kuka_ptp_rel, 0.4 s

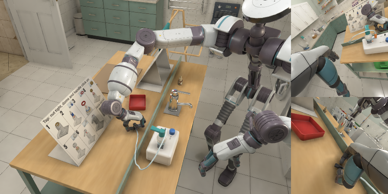R joints 119 38 -123 67 -44 89 41, 715 -306 7, -3 6 -100, -90 42 6, 9, tips 24 37 133, 26 79 135, 9 54 93. L joints 97 57 -61 107 75 -68 13, 753 229 232, 0 0 -100, -83 56 0, 119, tips 22 14 152, 30 -130 154, 6 -130 154. Torso joints 447. Base. Camera 1320 396 985, -55 -56 -62, -72 70 0

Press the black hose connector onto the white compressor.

R: PTP_REL {A1 -0.31, A2 -0.23, A3 0.04, A4 -0.39, A5 -0.01, A6 -0.04, A7 -0.15}
R: GRIP(0.1)
R: SET_thumb({thumb_x 1.0, thumb_y 3.0, thumb_z 0.0})
R: SET_index({index_x 0.8, index_y -6.9, index_z 0.1})
L: PTP_REL {A1 -0.03, A2 -0.01, A3 -0.01, A4 -0.10, A5 0.03, A6 0.04, A7 -0.08}
